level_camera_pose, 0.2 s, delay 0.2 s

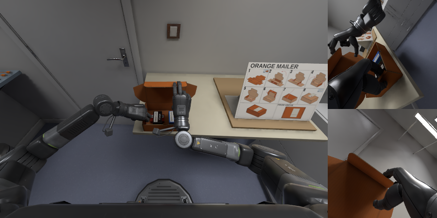R 58 378 412, 1 28 96, 0 -96 28, 72, tips 15 8 125, 24 94 125, 6 95 125, -10 40 65, -21 39 58. L -106 510 353, 11 92 37, -99 10 5, 5, tips 15 -38 123, 23 -57 124, 7 -57 125, -10 -42 56, -22 -42 51. Base. Camera 1446, 0 77 64, 100 0 0
R514594353501528596500404528072t500500500i500500500m500500500r500500500l500500500 L474627338511592537401510505005t500500500i500500500m500500500r500500500l500500500 B500500500

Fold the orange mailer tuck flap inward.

R514598349501557582501418557076t500493500i500496501m500498500r500500501l500500501 L473627338511592537401510505000t501484494i499509497m499509496
